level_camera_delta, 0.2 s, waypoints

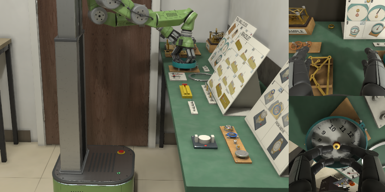R 215 554 2127, -9 99 -11, 76 0 -65, 14, tips 18 -15 130, 18 15 130, -18 15 131, -18 -15 131. L 239 492 2397, 82 57 -3, -4 0 -100, 126, tips 18 79 144, 18 -79 144, -18 -79 144, -18 79 144. Base. Camera 587, 1 33 94, 100 -2 0

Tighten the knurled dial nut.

R505500497498456502499t500500500i500500500m500500500r500500500 L501501501500500500500t500499500i500500500m500501500r500500500 B500500500
